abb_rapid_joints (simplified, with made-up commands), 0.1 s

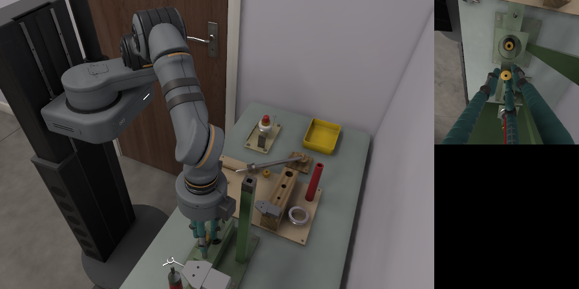R joints -47 93 51 74 -17 63 -20, 485 -217 139, 1 -1 -100, 69 72 0, 31. Torso joints 802. Base. Camera 654 -574 805, -26 68 -68, 93 36 0
MoveAbsJ [-46.6,92.9,51.4,74.4,-17.0,62.9,-19.5], v10, fine, tool0;
g_MoveTo 31.4;
Set_torso [801.9];
Set_base [0.0,0.0,0.0];

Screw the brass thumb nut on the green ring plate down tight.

MoveAbsJ [-45.6,92.0,50.3,75.9,-16.6,62.5,-46.6], v60, fine, tool0;
Set_torso [798.8];
Set_base [0.0,-0.1,0.0];
